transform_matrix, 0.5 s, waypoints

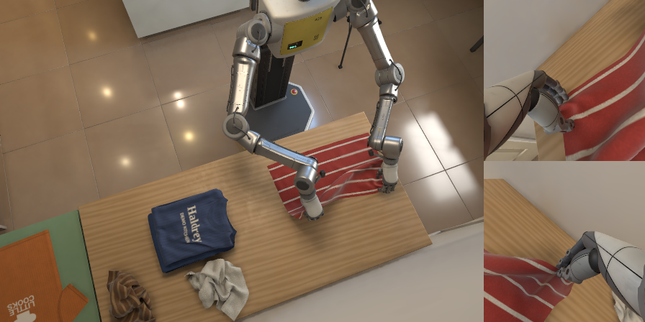R 802 -258 958, -5 0 -100, 100 5 -5, 0, tips 17 43 135, 25 54 136, 7 54 137, -11 52 131. L 793 142 817, 3 -1 -100, -97 24 -3, 43, tips 14 -20 134, 25 -79 135, 6 -80 135, -11 -80 132. Base. Camera 961 -651 2459, -30 13 -94, 39 92 0
right matrix: -0.046 0.998 -0.050 0.802 0.999 0.046 0.000 -0.258 0.003 -0.050 -0.999 0.958; gripper: 0.000; thumb: 0.017 0.043 0.135; index: 0.025 0.054 0.136; middle: 0.007 0.054 0.137; ring: -0.011 0.052 0.131
left matrix: -0.236 -0.971 0.027 0.793 -0.972 0.236 -0.007 0.142 0.001 -0.028 -1.000 0.817; gripper: 0.043; thumb: 0.014 -0.020 0.134; index: 0.025 -0.079 0.135; middle: 0.006 -0.080 0.135; ring: -0.011 -0.080 0.132
base: 0.000 0.000 0.000

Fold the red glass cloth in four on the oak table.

right matrix: -0.046 0.998 -0.051 0.802 0.999 0.047 0.000 -0.258 0.003 -0.051 -0.999 0.958; thumb: 0.020 0.067 0.125; index: 0.022 0.041 0.130; middle: 0.006 0.045 0.132
left matrix: -0.228 -0.973 0.035 0.794 -0.974 0.228 -0.009 0.142 0.001 -0.036 -0.999 0.815; gripper: 0.028; thumb: 0.015 -0.027 0.134; index: 0.025 -0.070 0.135; middle: 0.006 -0.070 0.135; ring: -0.011 -0.069 0.132
